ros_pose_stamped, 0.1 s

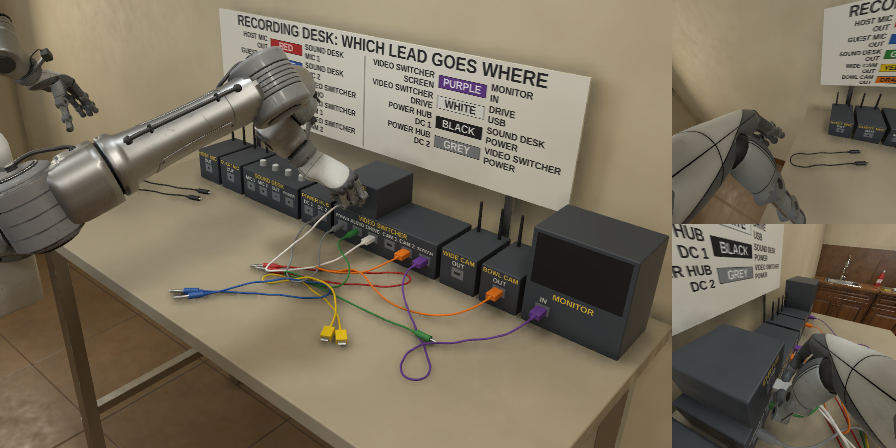R 770 -197 976, 46 2 -89, 6 -100 1, 4, tips 17 37 121, 19 64 123, 7 49 68, -12 47 60. L 499 438 1094, 27 -33 -91, -77 -64 0, 104, tips 9 10 133, 25 -112 135, 6 -113 135, -11 -113 131. Base. Camera -236 -1087 1609, 65 61 -45, 68 -73 0
right_pose: {position: {x: 0.7699, y: -0.1969, z: 0.9765}, orientation: {x: -0.971, y: -0.028, z: -0.238, w: 0.004}}
right_gripper: {position: 0.0035}
right_thumb: {thumb_x: 0.0175, thumb_y: 0.0368, thumb_z: 0.1214}
right_index: {index_x: 0.0186, index_y: 0.0645, index_z: 0.1229}
right_middle: {middle_x: 0.0067, middle_y: 0.0486, middle_z: 0.0678}
right_ring: {ring_x: -0.0116, ring_y: 0.0471, ring_z: 0.0603}
left_pose: {position: {x: 0.4991, y: 0.4381, z: 1.0941}, orientation: {x: 0.883, y: -0.415, z: 0.198, w: 0.091}}
left_gripper: {position: 0.1037}
left_thumb: {thumb_x: 0.0088, thumb_y: 0.0099, thumb_z: 0.1331}
left_index: {index_x: 0.0249, index_y: -0.1125, index_z: 0.1348}
left_middle: {middle_x: 0.0065, middle_y: -0.1126, middle_z: 0.1353}
left_ring: {ring_x: -0.0114, ring_y: -0.1132, ring_z: 0.1313}
base: {forward: 0.0000, left: 0.0000, turn_left: 0.000}

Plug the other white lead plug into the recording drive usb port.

right_pose: {position: {x: 0.7786, y: -0.1969, z: 0.9758}, orientation: {x: -0.970, y: -0.030, z: -0.241, w: 0.004}}
right_gripper: {position: 0.0000}
right_thumb: {thumb_x: 0.0235, thumb_y: 0.0568, thumb_z: 0.1135}
right_index: {index_x: 0.0226, index_y: 0.0456, index_z: 0.1131}
right_middle: {middle_x: 0.0068, middle_y: 0.0486, middle_z: 0.0679}
right_ring: {ring_x: -0.0116, ring_y: 0.0471, ring_z: 0.0604}
left_pose: {position: {x: 0.5005, y: 0.4381, z: 1.0934}, orientation: {x: 0.883, y: -0.415, z: 0.197, w: 0.092}}
base: {forward: 0.0002, left: 0.0000, turn_left: 0.000}
